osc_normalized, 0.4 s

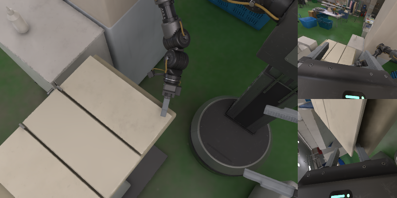R 379 -332 11, 78 34 -53, -46 -27 -85, 52. L 470 -80 557, 23 -93 -28, -97 -23 -1, 110. Camera 654 -172 999, -27 -23 -94, -63 78 -1

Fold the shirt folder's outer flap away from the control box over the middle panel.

[0.036, 0.015, 0.211, -0.064, -0.035, -0.044, 0.06, 0.000, 0.000, 0.000, 0.000, 0.000, 0.000, -1.00]
